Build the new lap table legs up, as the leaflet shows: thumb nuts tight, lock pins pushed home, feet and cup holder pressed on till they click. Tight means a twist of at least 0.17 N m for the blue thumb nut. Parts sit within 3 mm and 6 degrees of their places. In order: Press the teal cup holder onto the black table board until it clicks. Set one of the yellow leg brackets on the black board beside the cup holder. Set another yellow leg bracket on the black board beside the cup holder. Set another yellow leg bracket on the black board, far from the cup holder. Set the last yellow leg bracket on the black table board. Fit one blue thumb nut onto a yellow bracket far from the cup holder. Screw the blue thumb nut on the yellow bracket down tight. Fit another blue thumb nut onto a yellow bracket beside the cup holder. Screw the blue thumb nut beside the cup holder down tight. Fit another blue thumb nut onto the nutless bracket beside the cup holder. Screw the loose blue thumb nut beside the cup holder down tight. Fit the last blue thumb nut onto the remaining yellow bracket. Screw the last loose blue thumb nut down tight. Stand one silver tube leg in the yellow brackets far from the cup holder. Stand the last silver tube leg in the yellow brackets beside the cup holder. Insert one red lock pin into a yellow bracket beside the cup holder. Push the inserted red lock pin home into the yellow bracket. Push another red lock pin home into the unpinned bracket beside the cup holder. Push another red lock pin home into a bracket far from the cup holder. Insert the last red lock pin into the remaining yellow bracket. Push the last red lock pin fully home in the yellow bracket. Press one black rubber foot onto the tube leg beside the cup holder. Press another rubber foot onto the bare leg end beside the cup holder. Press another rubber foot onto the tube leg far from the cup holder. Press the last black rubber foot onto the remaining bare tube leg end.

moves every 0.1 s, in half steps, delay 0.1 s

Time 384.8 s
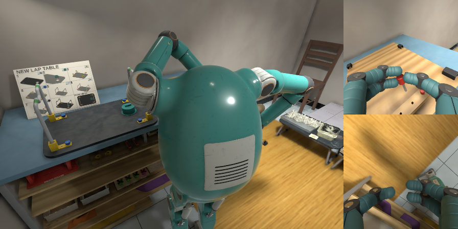C533 R622715466501600499470499405018t500482630i512517631m488517631e661592462 L540606532483539591595530505004t500512630i512494630m488489631e493536473

L498378501479468484500e478434473
L487382495478466482500
L461398479478464482500
L436422460479462479500
L416452448479460477500
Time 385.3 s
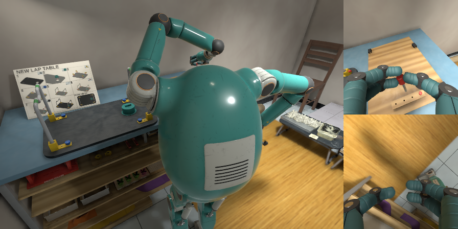C533 R622715465501600498470499405018t500482630i512517631m488517631e661592461 L532578526465560572594517531004t500512630i512494630m488489631e483521467

L404478441479458477500
L400494438479458475500
L399498436479458475500
L396500435480456472500e398492475
L396500438481456471500e394496466
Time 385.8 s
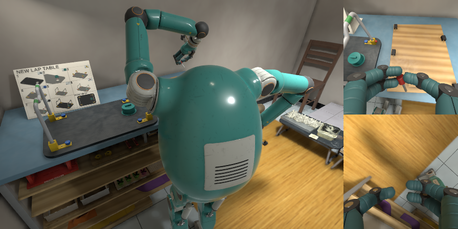C533 R622715465501600498470499405018t500482630i512517631m488517631e661592461 L508575510461579546580505559004t500513630i512494630m488489631e463517464

L396500438483456470500e387504458
L395502436485456470500e384508446
L395502436486458471500
L396498435488458470500
L396498434489458470500
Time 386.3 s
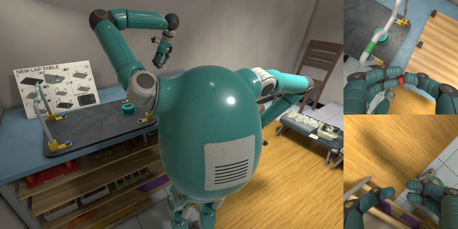C533 R622715466501600499470499405018t500482630i512517631m488517631e661592462 L477575490476595519548495588004t500513630i512494630m488489631e425520446

L394502434492460470500
L394502434493462472500e409538380
L396500434493462472500
L397498433496464473500
L396500434496468475500
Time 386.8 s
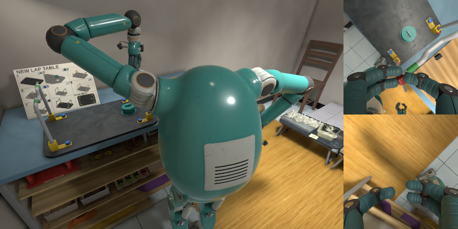C533 R622715465501600498470499405018t500482630i512517631m488517631e661592462 L449575472499600509512491599004t500513630i512494630m488489631e401532413

L396500434498470479500
L396500434499472480500
L400500434500476482500
L399500432500480487500
L399498432499490494500
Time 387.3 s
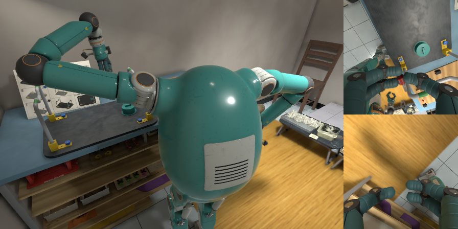C533 R622715465501600498470499405018t500482630i512517631m488517631e661592462 L422575454516598511486492599004t500513630i512494630m488489631e398545380

L399498432e512534438
L400500434498500501500e510532453
L400502434e514518457
L400500434e520496459
L400500434e523480466
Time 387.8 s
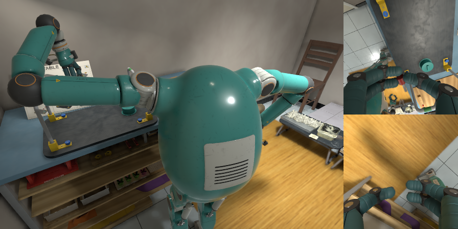C533 R622715465501600498470499405018t500482630i512517631m488517631e661592461 L394576435518598510485492599004t500513630i512494630m488489631e402551366

L397500433e524468472
L398502434e522462485
L400500434e517458498
L401502435e509462513
L399502436e498468528
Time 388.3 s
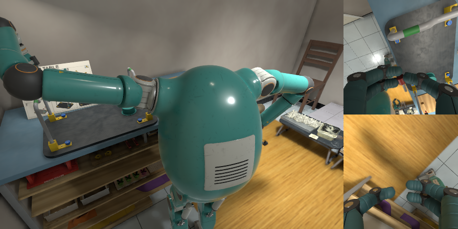C533 R622715465501600498470499405018t500482630i512517631m488517631e661592462 L366575417518598511485492599004t500513630i512494630m488489631e407541363

L398506434e486484538
L404526438e476504541
L415550446
L438580461
L465606479496500502500t500497499m500506496
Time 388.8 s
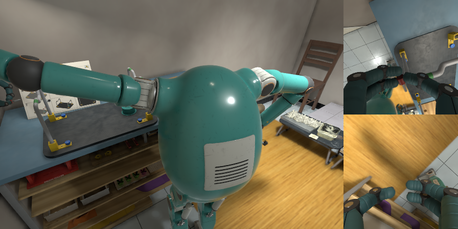C533 R622715465501600498470499405018t500482630i512517631m488517631e661592462 L343585402518598511485491598004t500513630i512494630m488489631e402542372

L484618490
L495620498
L498620501499500503500
L500620500
L502618499
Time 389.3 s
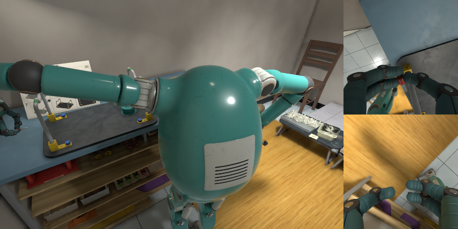C533 R622715465501600498470499405018t500482630i512517631m488517631e661592462 L341618401517598510485493599004t500513630i512494630m488490631e400545374

L503610501
L505590502
L506562504
L505532502
L503510501
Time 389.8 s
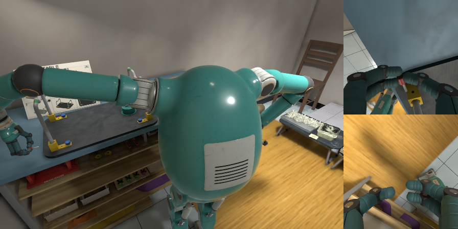C533 R622715465501600498470499405018t500482630i512517631m488517631e661592462 L342639401517598510484493598004t500513630i512494630m488490631e397549379

hold
hold
L505506511
L510514520501502502500
L511516521499502503500
L512514519
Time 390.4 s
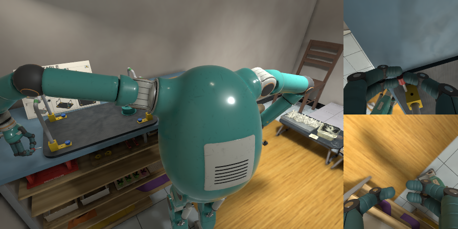C533 R622715465501600498470499405018t500482630i512517631m488517631e661592462 L344641404516598510485492599004t500513630i512494630m488490631e397549379

L513508513
L514502511
hold
hold
L500500500
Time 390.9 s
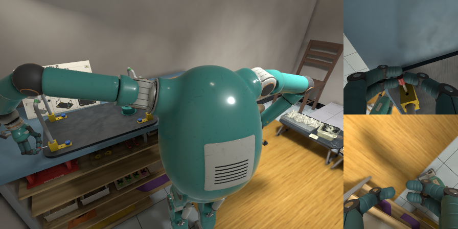C533 R622715465501600498470499405018t500482630i512517631m488517631e661592462 L347643407516598509485493599004t500513630i512494630m488490631e398548378

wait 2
L502500499
L504500498500498500500
L504502500
L505502502e504502489
L506500504
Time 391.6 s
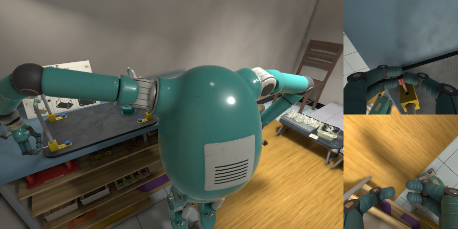C533 R622715466501600499470499405018t500482630i512517631m488517631e661592461 L348643407515598509484493599004t500513630i512494630m488490631e398548377

L507498505
L508500503
L507500505
L509500504
L512500505
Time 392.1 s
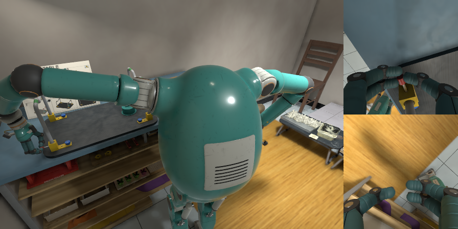C533 R622715465501600498470499405018t500482630i512517631m488517631e661592461 L350643408515598509484493599004t500513630i512494630m488490631e399548376

L512500505503500496500
L510500506504500494500
L508500507504500494500
L508500507
L506500504501500497500
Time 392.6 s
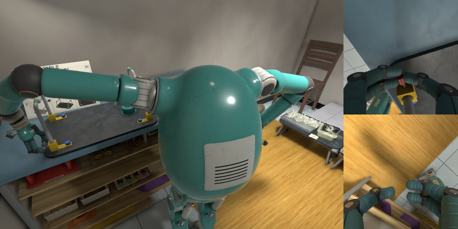C533 R622715465501600498470499405018t500482630i512517631m488517631e661592461 L353643410519597512484491598004t500513630i512494630m488490631e399548375

hold
hold
Lt500498499m500504498
Lt500499499m500501499
Lt500501500i500499500m500499500
Lt500502500i500497500m500498500
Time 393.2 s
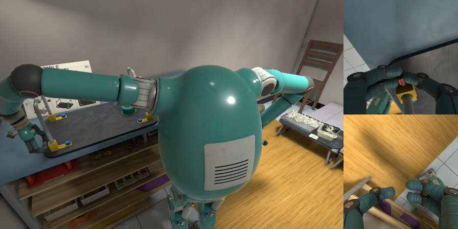C533 R622715465501600498470499405018t500482630i512517631m488517631e661592461 L353643410520597512484491598004t500513630i512494630m488489631e399548376

Lt500504500i500496500m500497500
Lt500505500i500495500m500495500
Li500492501m500495500
Li500493501
Lt500501499i500494501
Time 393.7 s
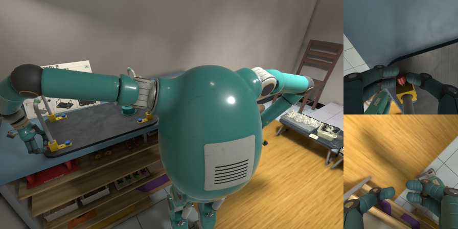C533 R622715465501600498470499405018t500482630i512517631m488517631e661592461 L353643410520597512484491598016t500518630i512486630m488484631e399548376

Lt500500499
hold
hold
L497500499
L487500493502500499500
L480502483501500497500
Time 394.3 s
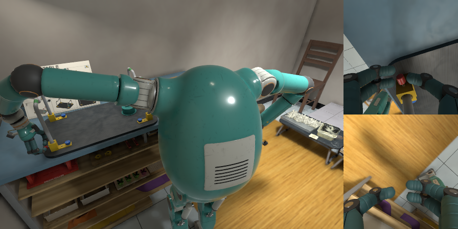C533 R622715465501600498470499405018t500482630i512517631m488517631e661592461 L352643410520597512484491598018t500518629i512483631m488483631e399548376

L490506476501500497500
L505510475
L513508482
L517504494
L514502502
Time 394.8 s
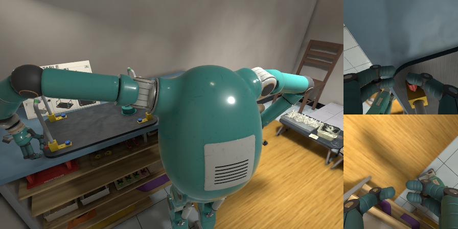C533 R622715465501600499470499405018t500482630i512517631m488517631e661592461 L353645404521597513484491598018t500518629i512483631m488483631e399548375

L512500505
L509500504
L505500502
L497500499
L492500497
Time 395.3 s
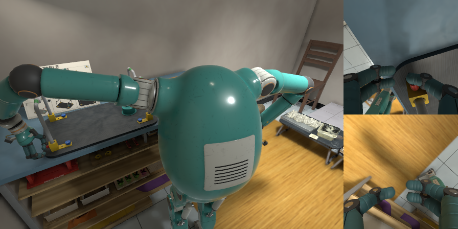C533 R622715465501600498470499405018t500482630i512517631m488517631e661592461 L354645405521597513484490598018t500518629i512483631m488483631e399547374

L483494506
L478490518
L485492514
hold
hold
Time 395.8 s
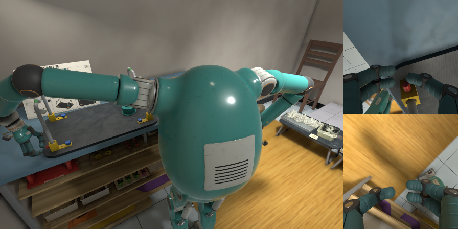C533 R622715466501600498470499405018t500482630i512517631m488517631e661592461 L350643407521597513484491598018t500518629i512483631m488483631e398549378

L500500500
L498496501t500504501i500496500m500496500
L493474504
L487446506501502502500t500504500
L481420516500506504500
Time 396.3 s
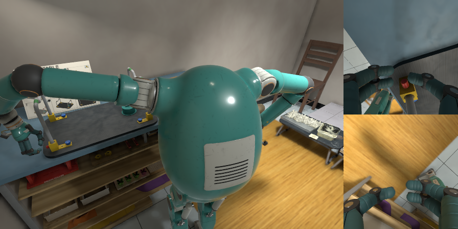C533 R622715466501600498470499405018t500482630i512517631m488517631e661592461 L349637408521597513485490598025t500521630i512480631m488480631e399548376

L477402529499508507500
L475394539498510510500
L474390542499512512500
L474390542499512512500
L475390544499512512500
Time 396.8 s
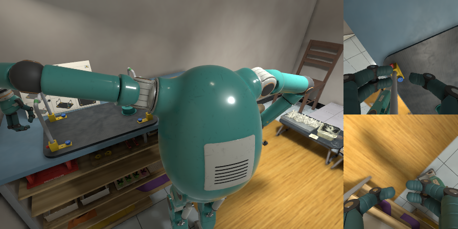C533 R622715465501600498470499405018t500482630i512517631m488517631e661592461 L342608417512599510496490599026t500522629i512479631m488479631e400545376

L477392547499514512500
L483394551499516512500
L503402559500516513500
L529416568500516513500
L562444574501516515500
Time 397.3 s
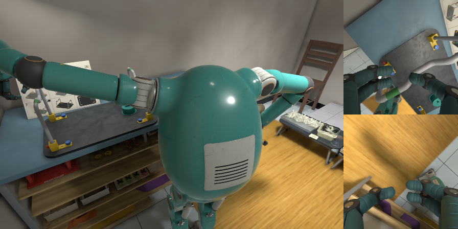C533 R622715466501600498470499405018t500482630i512517631m488517631e661592461 L341580431501600509511491599026t500522629i512479631m488479631e398544384

L587470575503516514500
L598488572503516514500e508500471
L602498570503518514500
L604502571503520514500
L605504568503518514500
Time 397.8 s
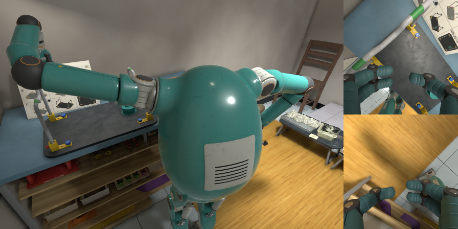C533 R622715465501600499470499405018t500482630i512517631m488517631e661592461 L366576451486598512528492596026t500522629i512479631m488479631e399543378

L605502568503518514500
L605502568503518514500
L604502569505520515500
L604502569505520515500
L604502566505520515500
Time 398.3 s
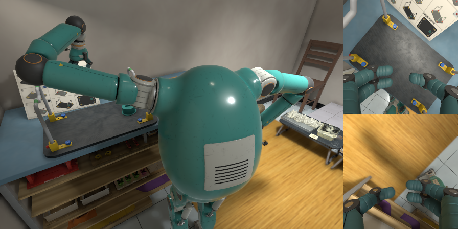C533 R622715465501600498470499405018t500482630i512517631m488517631e661592461 L392576467474595518543495590026t500522629i512479631m488479631e398543385

L604502566505520515500
L603502567505520515500e497498593
L603502567505518515500e506494606
L604500566505518515500e514492614
L604502566506520517500e526496619
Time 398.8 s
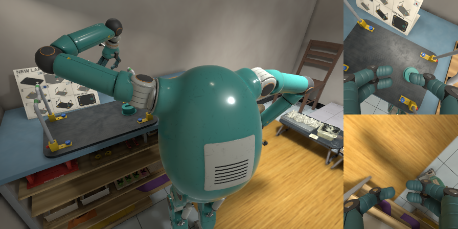C533 R622715465501600498470499405018t500482630i512517631m488517631e661592462 L423576487463588529560499580026t500522629i512479631m488479631e398542416

L604502565506520517500e535494616
L604500565508520516500e549482607
L604504566508520516500e562460594
L603504567508520516500e570460588
L602502566508520516500e578462582
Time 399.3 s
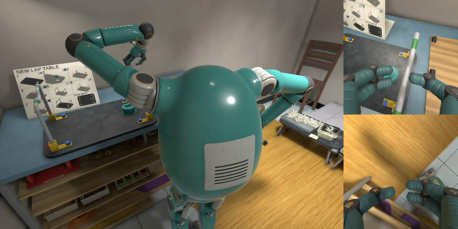C533 R622715465501600498470499405018t500482630i512517631m488517631e661592461 L451577506455579542574506567026t500522629i512479631m488479631e413536444

L601502564507520514500e587468577
L601500564510520515500e587482573
L602502566510520515500e588496570
L602502566510520515500e592500564
L602504566509520513500e594502554
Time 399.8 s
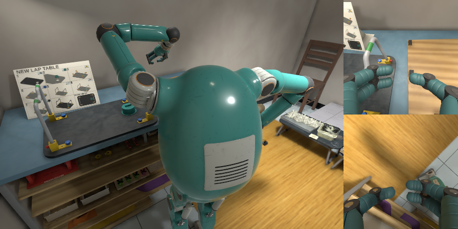C533 R622715465501600498470499405018t500482630i512517631m488517631e661592462 L479577524453568556583513554026t500522629i512479631m488479631e438531464

L602502566511518513500
L602498566512518514500
L602506566509520513500
L601502564511520513500
L599500565511518513500
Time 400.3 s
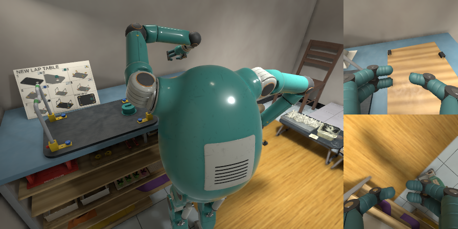C533 R622715465501600498470499405018t500482630i512517631m488517631e661592461 L507577542456557569589520540026t500522629i512479631m488479631e465534474

L599504565511518513500
L602516557512518510500
L598532545512516510500
L586560520512516510500
L570586492510516511500
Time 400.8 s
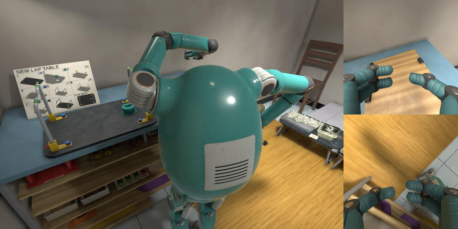C533 R622715465501600498470499405018t500482630i512517631m488517631e661592461 L534584555461545580592527529026t500522629i512479631m488479631e491544476

L552602470509516509500
L537606457509516509500
L531610451509514509500
L530608452508512507500
L530606452507512505500
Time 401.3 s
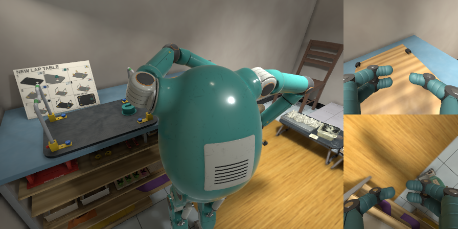C533 R622715465501600498470499405018t500482630i512517631m488517631e661592461 L545610546468535588592533520026t500522629i512479631m488479631e498555477

L527600455507510505500
L521584465504508504500
L513560480504504503500
L504532491
hold
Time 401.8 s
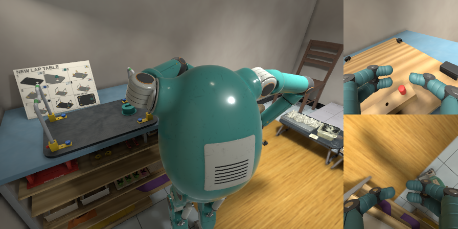C533 R622715465501600498470499405018t500482630i512517631m488517631e661592461 L550632537473529592592536516026t500522629i512479631m488479631e507572475

hold
hold
L493514499501500502500t500498499i500501499m500502499
L487528500504500503500t500494498i500504498m500504498
L488532499504498503500t500497499i500502499m500502499
L496526500t500495498i500504498m500504498
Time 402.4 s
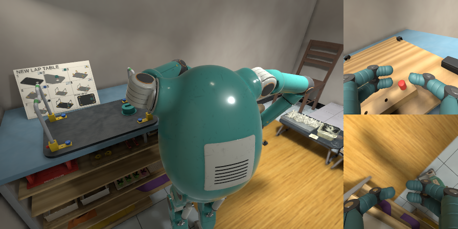C533 R622715465501600498470499405018t500482630i512517631m488517631e661592461 L548636537473527592592537516021t500519628i512481630m488481630e507575474

L500516500t500493497i500506498m500506498
L500506500t500492497i500506498m500507498
Lt500502502i500499501m500500501
Lt500506503i500496502m500496502
Lt500508504m500495502
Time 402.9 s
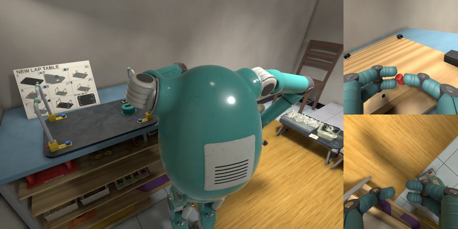C533 R622715465501600498470499405018t500482630i512517631m488517631e661592461 L548639537472527592591537517012t500514627i512485628m488486629e507577474

Lt500498502i500503502m500503501
L497498499t500494501i500504501
L496498500
L496500500t500495500i500505500m500505500
Lt500501499i500505500m500505500
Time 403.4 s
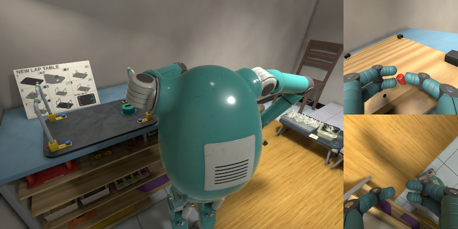C533 R622715465501600498470499405018t500482630i512517631m488517631e661592461 L547639537472527592591537517010t500514630i512486631m488487630e507577474

Lt500501499i500505500m500505500
Li500505500m500501500
L500500500i500505500m500499500
Li500500499m500501500
Lt500497499i500500499m500503499
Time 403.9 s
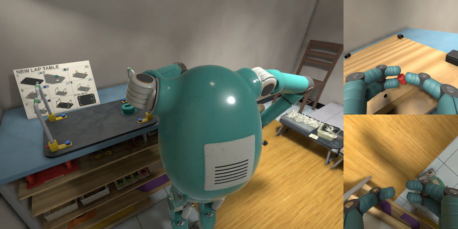C533 R622715465501600498470499405018t500482630i512517631m488517631e661592461 L547639537472527592591537517006t500515630i512493631m488490631e507577474

Lt500496498i500500498
Li500502499m500504498
Lt500496498
hold
hold
